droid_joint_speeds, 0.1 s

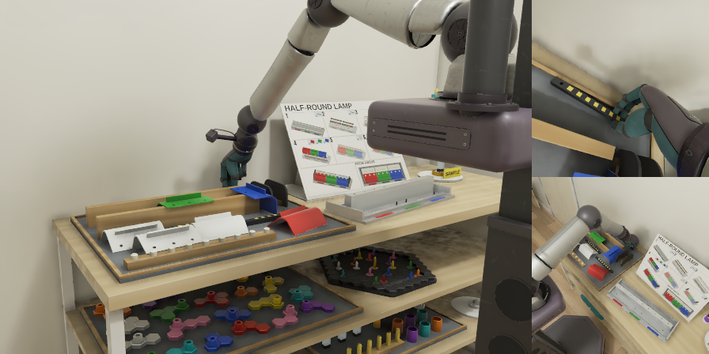R joints -6 77 7 63 -66 15 73, 725 103 27, -5 0 -100, 99 -10 -5, 9, tips 15 33 125, 24 57 125, 6 57 125, -10 41 57, -22 41 52. Torso joints 769. Base. Camera -451 745 369, 82 -53 -22, -54 -84 1

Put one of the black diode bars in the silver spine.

[0.17, -0.52, 0.07, 0.50, 0.09, 0.00, -0.16, 1.00, 0.000, 0.000, 0.000, 0.000, 0.000, 0.000, 0.000, 0.000, 0.000, 0.000, 0.000, 0.000, 0.000, 0.000, 0.000, 0.000, 0.000, 0.000, 0.00]
